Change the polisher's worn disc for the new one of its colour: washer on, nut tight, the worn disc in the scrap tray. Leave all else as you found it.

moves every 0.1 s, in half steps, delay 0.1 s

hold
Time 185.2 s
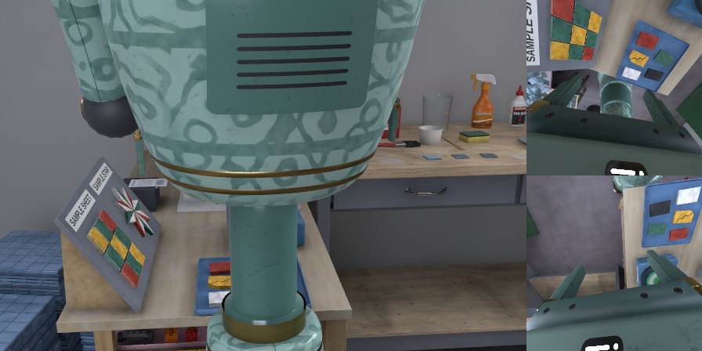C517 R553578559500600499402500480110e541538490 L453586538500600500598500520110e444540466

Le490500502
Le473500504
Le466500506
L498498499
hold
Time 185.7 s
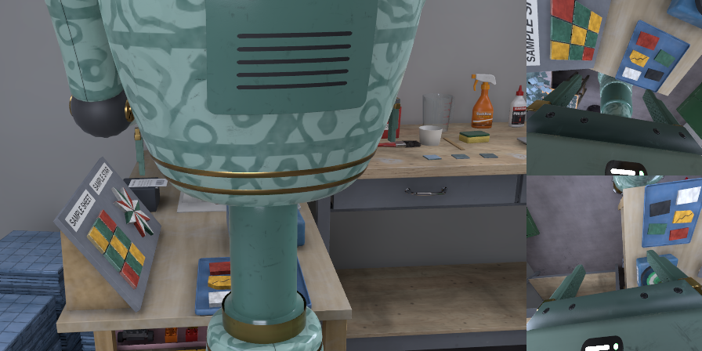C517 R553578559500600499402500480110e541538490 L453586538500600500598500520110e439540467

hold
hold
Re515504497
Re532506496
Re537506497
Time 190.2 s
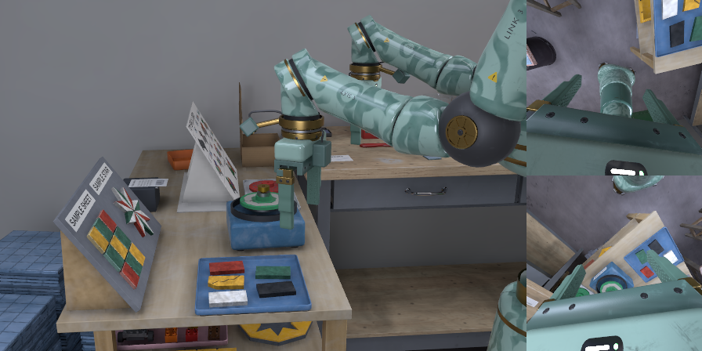C517 R554578569501600500462500408110e608539525 L515586474500600500539500592110e566539422

B491486519
B493489515
B495492511
B497495507
hold
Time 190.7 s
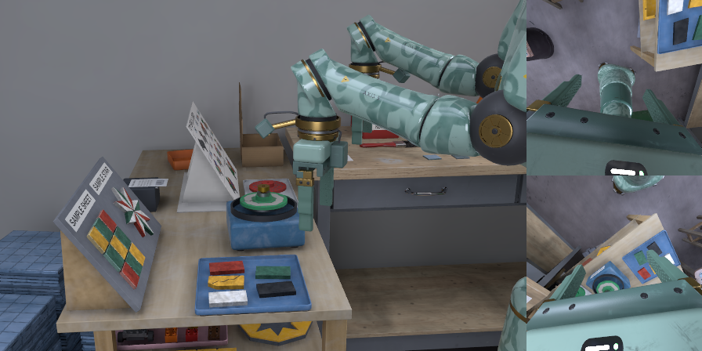C517 R554578569501600500467500406110e610539528 L520586473500600500534500594110e574539424

B500498501
B500495502
B501492504
B502488506
B502484508
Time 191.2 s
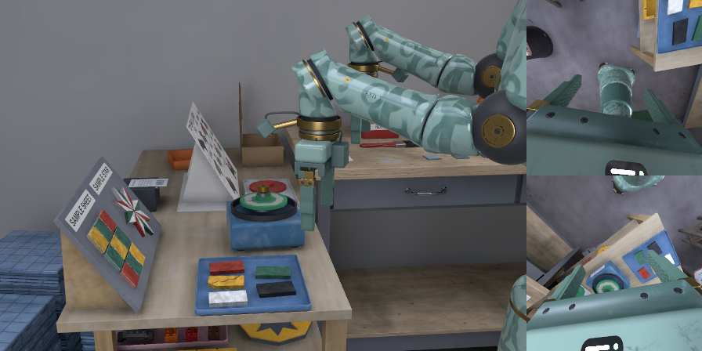C517 R553578572501600500468500405110e610539531 L521586474500600501533500595110e575539426

B503480509
B504477511
B504473513
B504469515
B505466516
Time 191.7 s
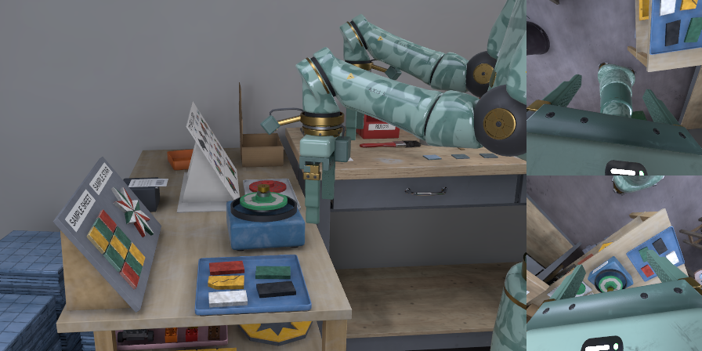C517 R551578582501600500472500404110e610539544 L523586483500600501528499596110e579539438

B506464517
B507461519
B507457521
B507455522
B507453522
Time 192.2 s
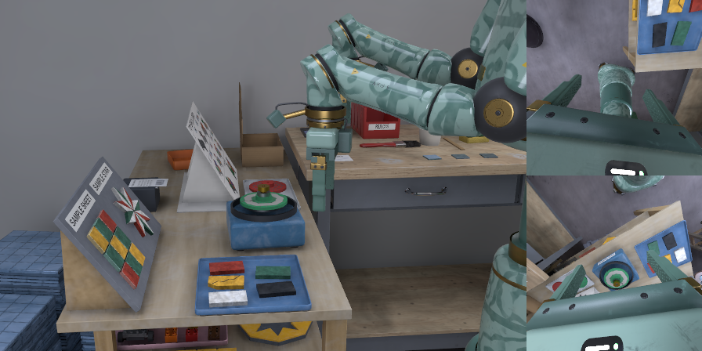C517 R546578599501600500480500402110e607539565 L525586498500600501521500598110e585539457

B508451523
B509449524
B509447526
B509446526
B509445526
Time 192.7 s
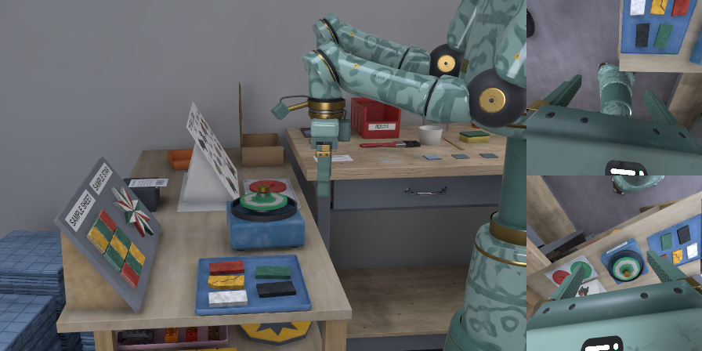C517 R538578620501600500489500401110e602539592 L527586518500600500511500599110e590539482

B509445527
B509444527
B509443527
B510443527
B510443528
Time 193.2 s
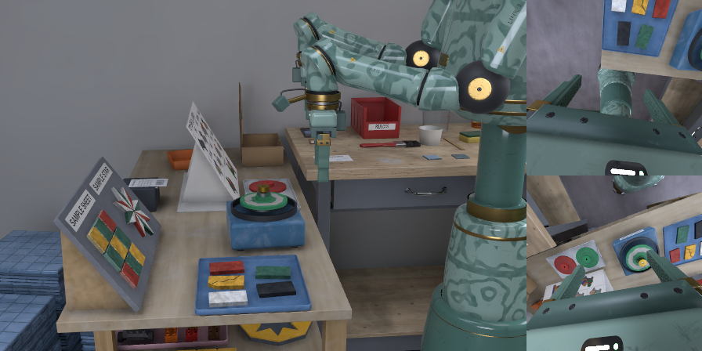C517 R527578641501600500499500400110e594539621 L527586539500600500501500600110e594539510

B509444527
B509445526
B509447526
B509448525
B508449524
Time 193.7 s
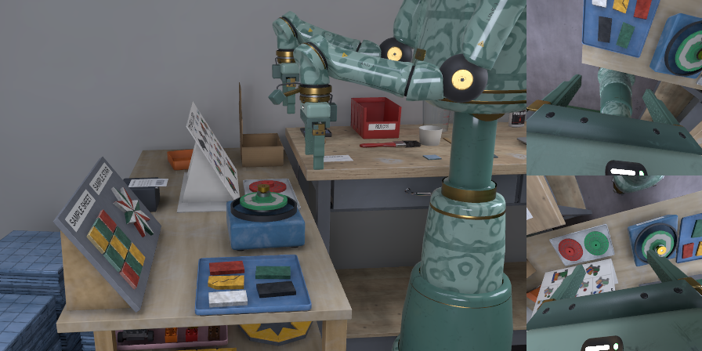C517 R514578661501600500510500400110e583539647 L525586559500600500491500600110e594539537

B508451524
B508453523
B507455521
B506457520
B506460519
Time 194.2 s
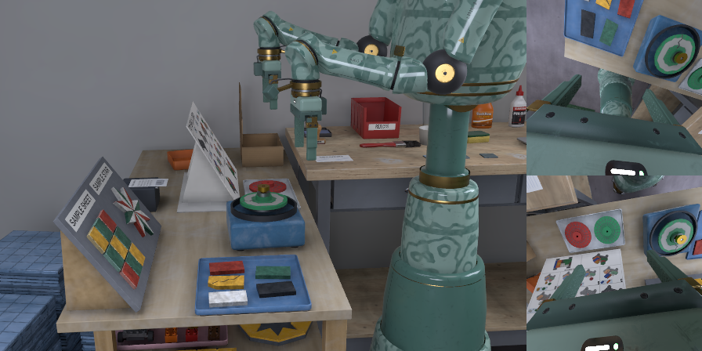C517 R502578677501600500518500402110e571539669 L521586576500600500482500598110e592539561

B506464518
B506467516
B505469515
B504473513
B503477511
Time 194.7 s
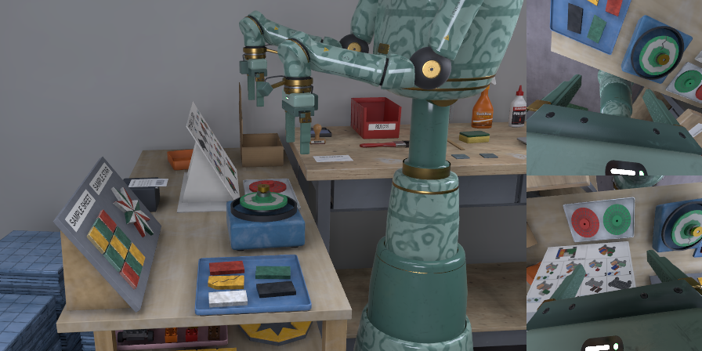C517 R492578687501600500524500403110e562539684 L517586588500600500476500597110e589539577

B503480509
B502483508
B502487506
B502492504
B501496502
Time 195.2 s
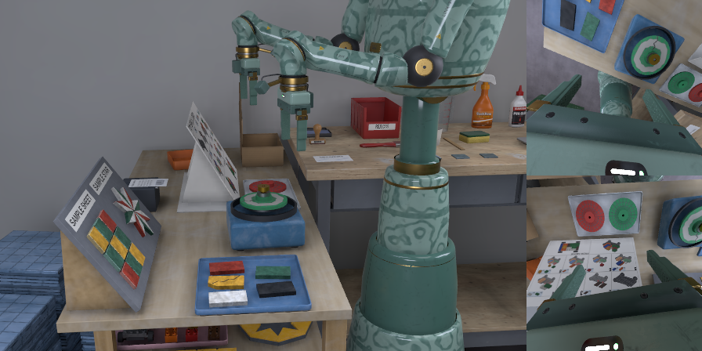C517 R488578692501600500527500404110e558539690 L516586594500600500474500596110e588539584

hold
hold
hold
hold
hold
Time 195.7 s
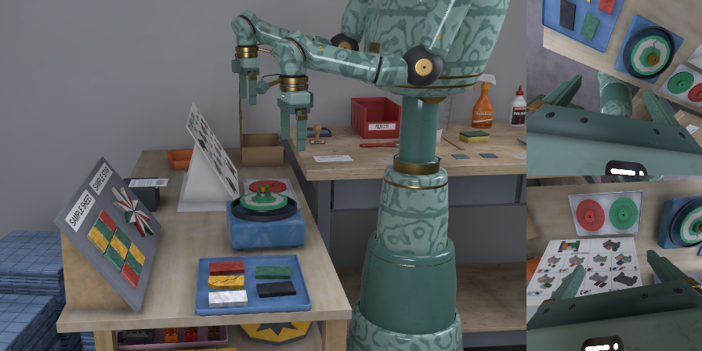C517 R488578692501600500527500404110e557539690 L516586593499600500473500596110e588539584

B500499503
B502496515
B505491531
B507486546
B509483557
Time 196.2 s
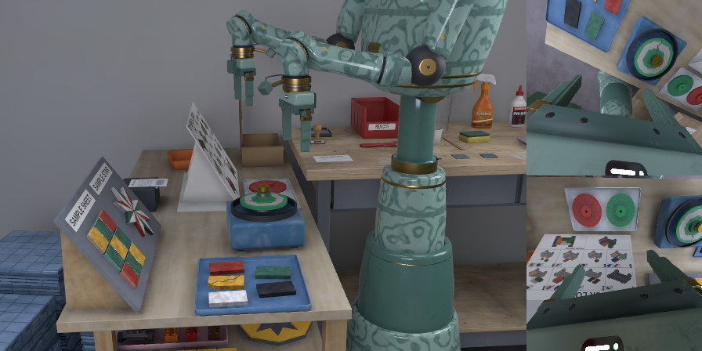C517 R482578685500600500535500406110e551539689 L518586589499600500465500594110e590539586

B510481564
B510481565
B509482560
B508485551
B506489537
